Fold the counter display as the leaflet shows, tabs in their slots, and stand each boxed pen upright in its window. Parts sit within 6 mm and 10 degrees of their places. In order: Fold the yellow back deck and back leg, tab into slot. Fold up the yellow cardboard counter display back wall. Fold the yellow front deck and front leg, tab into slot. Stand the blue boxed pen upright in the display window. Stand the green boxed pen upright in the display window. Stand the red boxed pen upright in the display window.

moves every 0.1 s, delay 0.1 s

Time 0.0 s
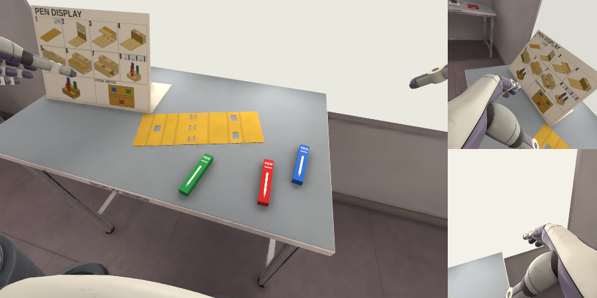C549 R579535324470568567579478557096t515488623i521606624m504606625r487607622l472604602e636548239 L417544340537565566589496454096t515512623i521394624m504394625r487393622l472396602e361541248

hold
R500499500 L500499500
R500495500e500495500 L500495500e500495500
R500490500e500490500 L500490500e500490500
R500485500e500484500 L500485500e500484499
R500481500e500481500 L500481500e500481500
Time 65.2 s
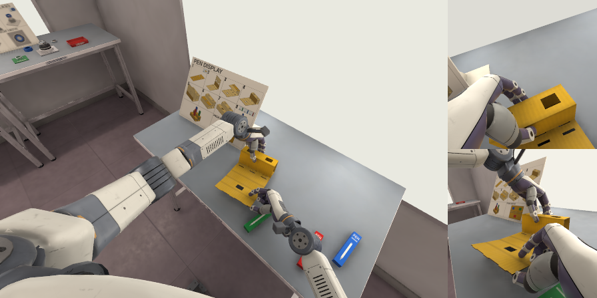C549 R522666335429561535521470593011t515528624i516564625m507544574r490540566l479539559e567636216 L532661382519594473445488417041t515483624i524427625m506427625r490457556l478458551e452607316

R500507502486500499500t501508499i501494499m500500497r500500497l501500497e496501510 L498504495506500495500e484509492
R499504502483499499500t501502500i500499500m500500497r500500497l501501498e496501514
R499503502479500499500t501499501i499502501m500500497l501501498e502500519
R499503503476500500500t501499500i499502500m500500497r500500497l500500498e511497526
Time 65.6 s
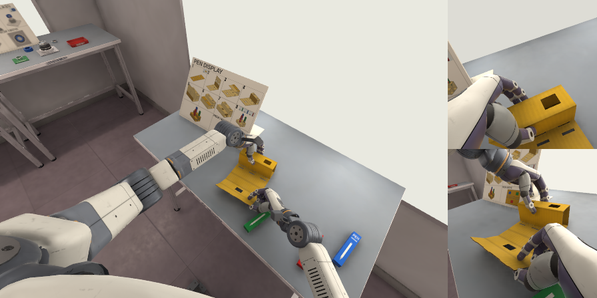C549 R522669336429567524521488597003t514533623i517558624m507544570r490540562l479540556e565636220 L531661381526595483444500417041t515483624i524427625m506427625r490457556l478458551e445611313

R499503503475500500500t502499501i499503501r500501498l500500499e519494532 L501502500
R499504503475500499500t503499501i499503501m499500500r500501500e523491537
R500504504475500497500i499504501m500500502l500500501e520490539
R500504505475500497500t504501500m500500503r500500502l500500502e517487543
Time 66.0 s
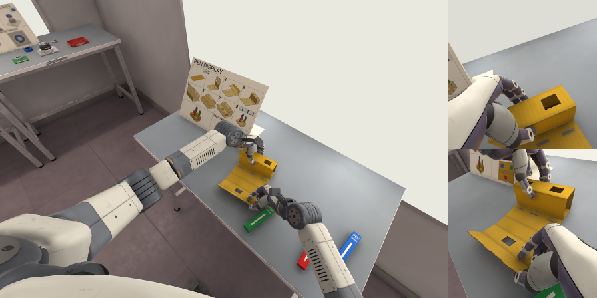C549 R521670336430571501522520596009t511528624i516560624m507544567r490541560l479540554e572634231 L531661381526595483444501417040t514483624i524427625m506427625r490457556l478458551e444611313

R501504507476500496500m500500503r500500503l500500503e512485544 Lt504478496
R502505509477500495500m500500503e509482545
R502503511483501494500t504502500i498505502r500500502l500499502e506483539
R503502512490501493500i498507502e503486529
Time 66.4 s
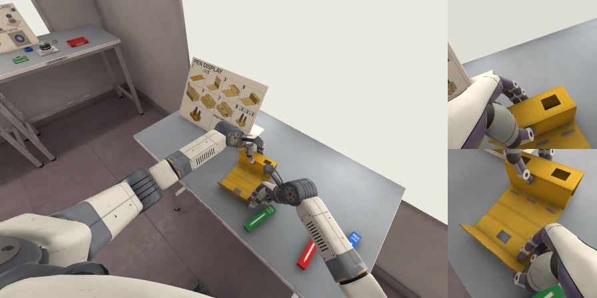C549 R522671337433571478524548585010t511526624i517558623m506544571r490541563l479540557e577629248 L531661381526595483444501417040t514483624i524427625m506427625r490457556l478458551e444611313

R504501512499500492500m500500501r500499501e501491518
R504500512506498492500t505503500
R503499511513497492500r500500501l501500501 Lt506480496i499511498
R503499509519496492500m500500501
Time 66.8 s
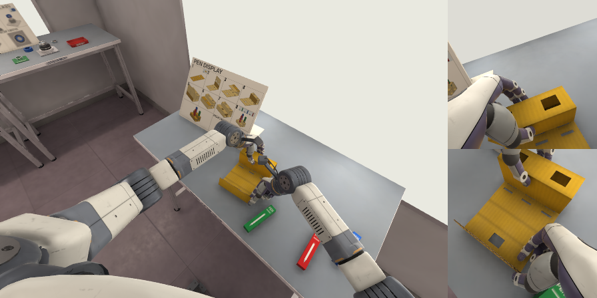C549 R524672341441576475529549582012t512524625i516558624m507544572r490540564l478539558e578625256 L531661381527595483444501417040t513482624i524427625m506426625r490457556l478458551e445611313

R502501506522496493500
R501501504522496493500
R501502503519497494500
R501502503517498496500
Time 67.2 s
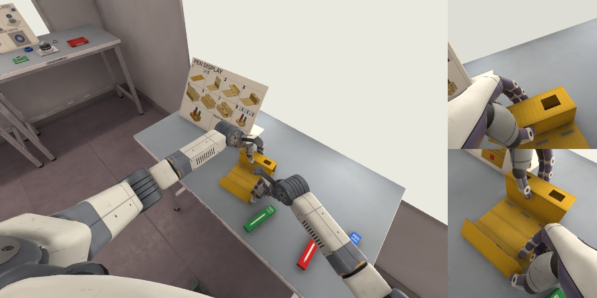C549 R525672344450586494528523593018t514520626i515563625m507544573r490541565l479539559e581627249 L531661381527595483444501417040t514482624i524427625m506426625r490457556l478458551e445611313

R501502503514499497500 Lt507479496
R500502501511500497500i500502500m500500501r500500501l500500501
Rt499511498
Rt498512498i500501500
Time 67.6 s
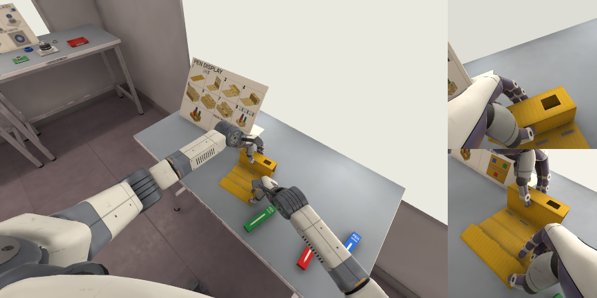C549 R526672345455589509528504596020t517519626i515565625m507544573r490541565l479539559e581629243 L531662381527595483444501417040t514482624i524427625m506426625r490457556l478458551e445611313

R500503502t498513497
Rt498514497
Rt497512497
R500501500501499501500t497508498
